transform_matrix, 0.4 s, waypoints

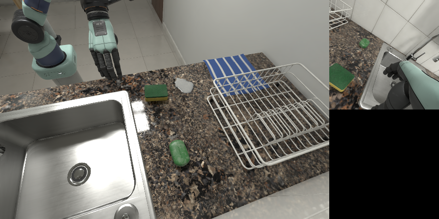R 490 383 1066, 8 8 -99, 99 -9 7, 82, tips 15 -1 125, 21 96 126, 4 97 125, -12 98 122, -28 97 106. Camera 907 403 1428, -49 20 -85, 29 96 6
matrix: 0.086 0.993 0.081 0.490 0.993 -0.092 0.077 0.383 0.084 0.074 -0.994 1.066; gripper: 0.082; thumb: 0.015 -0.001 0.125; index: 0.021 0.096 0.126; middle: 0.004 0.097 0.125; ring: -0.012 0.098 0.122; little: -0.028 0.097 0.106

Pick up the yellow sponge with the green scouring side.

matrix: 0.137 0.981 0.137 0.521 0.980 -0.155 0.128 0.487 0.146 0.117 -0.982 1.027; gripper: 0.086; thumb: 0.015 -0.004 0.124; index: 0.021 0.097 0.125; ring: -0.013 0.097 0.122; little: -0.028 0.099 0.106
